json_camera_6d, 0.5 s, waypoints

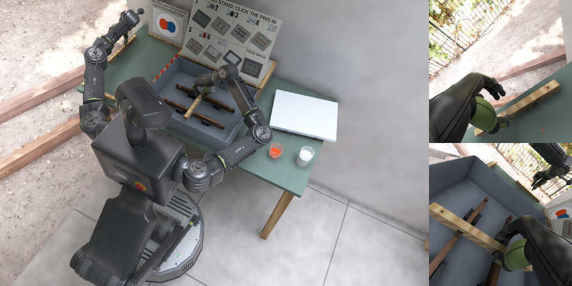R -62 -223 1497, -11 53 84, -88 -44 17, 12, tips 16 33 124, 24 60 125, 6 60 125, -10 43 56, -22 42 51. L -493 -536 1683, -10 52 85, 88 45 -17, 38, tips 15 -20 124, 24 -73 126, 6 -74 125, -10 -40 66, -21 -39 60. Base. Camera 2002, 6 -55 -84
{"right": {"position": [-0.062, -0.223, 1.497], "rotation": [-0.456, 0.723, -0.519, -0.884, -0.438, 0.166], "gripper": 0.012, "thumb": [0.016, 0.033, 0.124], "index": [0.024, 0.060, 0.125], "middle": [0.006, 0.060, 0.125], "ring": [-0.010, 0.043, 0.056], "little": [-0.022, 0.042, 0.051]}, "left": {"position": [-0.493, -0.536, 1.683], "rotation": [0.473, -0.722, 0.506, 0.875, 0.452, -0.173], "gripper": 0.038, "thumb": [0.015, -0.020, 0.124], "index": [0.024, -0.073, 0.126], "middle": [0.006, -0.074, 0.125], "ring": [-0.010, -0.040, 0.066], "little": [-0.021, -0.039, 0.060]}, "base": [0.000, 0.000, 0.000]}

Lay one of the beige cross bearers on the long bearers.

{"right": {"position": [-0.058, -0.221, 1.503], "rotation": [-0.470, 0.709, -0.526, -0.876, -0.449, 0.178], "gripper": 0.000, "thumb": [0.017, 0.044, 0.121], "index": [0.023, 0.054, 0.123], "middle": [0.006, 0.056, 0.124], "ring": [-0.010, 0.043, 0.056], "little": [-0.021, 0.041, 0.051]}, "left": {"position": [-0.493, -0.536, 1.683], "rotation": [0.473, -0.722, 0.505, 0.875, 0.452, -0.172], "gripper": 0.038, "thumb": [0.015, -0.020, 0.124], "index": [0.024, -0.073, 0.126], "middle": [0.006, -0.074, 0.125], "ring": [-0.010, -0.040, 0.066], "little": [-0.021, -0.039, 0.059]}, "base": [0.000, 0.000, 0.000]}
